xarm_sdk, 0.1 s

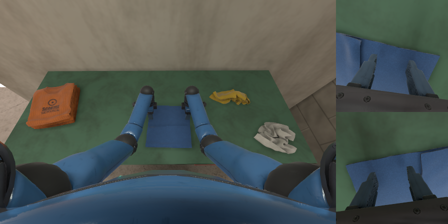R 550 -133 876, -7 0 -100, -100 -1 7, 56. L 553 116 876, -7 0 -100, 100 1 -7, 56. Base. Head 0 60. Camera 97 0 1699, 50 0 -87, 0 -100 0
right.set_servo_cartesian([550.4, -132.7, 875.5, 175.9, 0.0, -89.6])
right.set_gripper_position(505)
left.set_servo_cartesian([552.6, 116.4, 875.5, -176.1, -0.2, 90.5])
left.set_gripper_position(509)
base.move(0.0, 0.0, 0.0)
head.move(-0.1, 60.2)

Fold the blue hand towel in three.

right.set_servo_cartesian([579.2, -134.7, 871.2, 177.8, 0.0, -89.6])
left.set_servo_cartesian([583.5, 116.4, 871.2, -178.1, -0.2, 90.5])
base.move(0.0, 0.1, 0.0)
